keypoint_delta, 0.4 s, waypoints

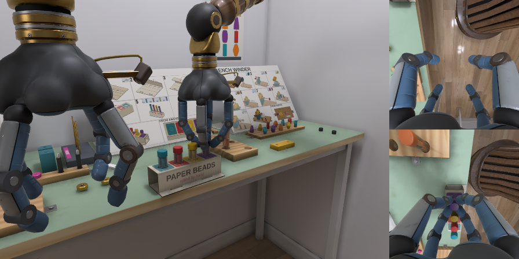R 24 192 614, 0 100 0, -19 0 -98, 17, tips 0 -17 178, 18 0 178, 0 19 179, -18 0 178. L -162 155 296, 0 100 0, 98 0 -18, 99, tips 0 60 179, 60 0 178, 0 -60 179, -60 0 179. Base. Camera 283, -1 25 97, 100 2 0

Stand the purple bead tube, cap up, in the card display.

R500501500501500506499500495t500497500i503500500m500503500r497500500 L500500500t500500500i500499500m500500500r500500500 B500500500
